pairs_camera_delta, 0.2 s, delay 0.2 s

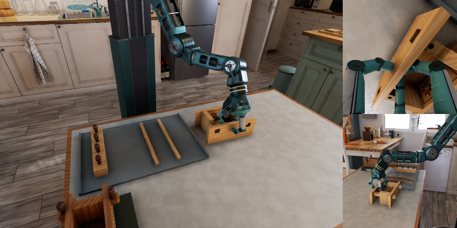R 236 56 779, -5 79 61, -31 -59 75, 13, tips 0 -21 137, 10 6 134, -10 6 134. Base. Camera 534, 2 -82 -57

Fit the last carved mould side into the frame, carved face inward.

position x=-6 y=-11 z=+14 grip=-13 thumb thumb_x=+0 thumb_y=+6 thumb_z=-3 index index_x=-1 index_y=-1 index_z=-1 middle middle_x=+2 middle_y=-1 middle_z=-1 | base forward=+0 left=+0 turn_left=+0.0
